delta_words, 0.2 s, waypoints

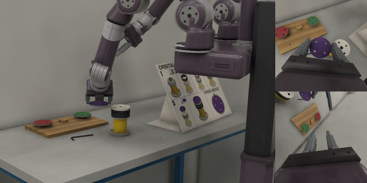R -92 247 1936, -70 62 -36, -54 -79 -31, 35. L -140 418 1732, -9 64 76, 99 1 11, 73. Base. Camera 1423, 1 22 98, 100 -3 0

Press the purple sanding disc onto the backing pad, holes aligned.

R away 1 tipaway 0 L right 38 down 1 near 30 cw 7 close 10 B500500500
